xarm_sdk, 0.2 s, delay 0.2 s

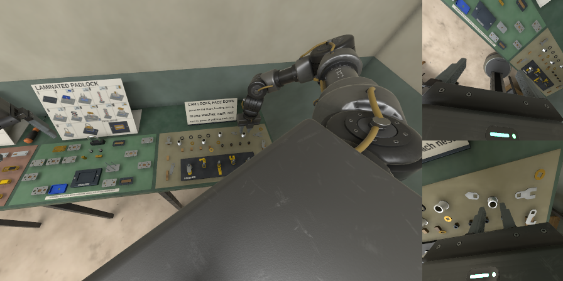R 404 -484 55, 0 0 -100, -49 -87 0, 32. L 550 228 406, 0 0 -100, 0 -100 0, 110. Head -36 58. Camera 107 -41 745, 43 -31 -85, -58 -81 0
right.set_servo_cartesian([404.5, -483.6, 55.2, -180.0, 0.1, -29.1])
right.set_gripper_position(245)
left.set_servo_cartesian([549.7, 228.0, 406.3, -180.0, 0.1, 0.0])
left.set_gripper_position(850)
head.move(-35.7, 57.7)

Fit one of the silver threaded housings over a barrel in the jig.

right.set_servo_cartesian([404.3, -483.7, 51.4, -180.0, 0.0, -29.1])
left.set_servo_cartesian([549.3, 228.3, 406.4, -180.0, 0.1, 0.1])
head.move(-35.6, 57.7)
